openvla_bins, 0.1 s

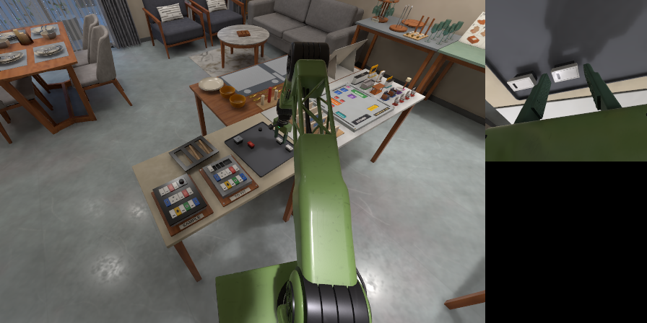R 234 -139 1384, 0 66 75, -62 -59 52, 60. Head -11 49. Camera 987, 0 -66 -75

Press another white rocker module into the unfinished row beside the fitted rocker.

128 128 128 128 128 128 93 128 128
